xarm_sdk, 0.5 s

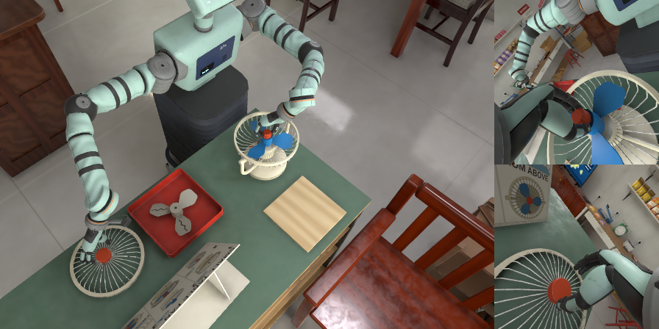R 414 -738 98, 0 0 -100, 22 -98 0, 58, tips 12 4 105, 18 74 106, 3 75 106. L 490 -90 179, -1 0 -100, 57 82 0, 23, tips 13 -21 104, 18 -57 105, 3 -57 105. Base. Camera 1000 -688 1230, -38 37 -85, 69 72 1
right.set_servo_cartesian([413.5, -737.8, 98.1, 179.8, 0.1, 12.6])
right.set_gripper_position(611)
right.move_thumb(12.4, 4.0, 104.7)
right.move_index(17.6, 74.3, 105.6)
right.move_middle(3.0, 74.7, 105.6)
left.set_servo_cartesian([489.9, -90.1, 179.1, -179.8, -0.2, 145.3])
left.set_gripper_position(246)
left.move_thumb(12.7, -21.2, 104.2)
left.move_index(17.5, -57.4, 105.2)
left.move_middle(3.1, -56.9, 105.0)
base.move(0.0, 0.0, 0.0)

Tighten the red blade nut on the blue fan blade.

right.set_servo_cartesian([413.3, -737.7, 98.2, 179.9, 0.1, 12.6])
right.set_gripper_position(613)
right.move_thumb(12.5, 3.7, 104.7)
right.move_index(18.0, 74.3, 105.5)
right.move_middle(3.1, 74.9, 105.6)
left.set_servo_cartesian([489.8, -89.6, 178.9, -180.2, 0.0, 148.4])
left.set_gripper_position(299)
left.move_thumb(12.6, -18.0, 104.5)
left.move_index(17.7, -60.3, 105.5)
left.move_middle(2.9, -59.6, 105.3)
base.move(0.0, -0.2, 0.0)
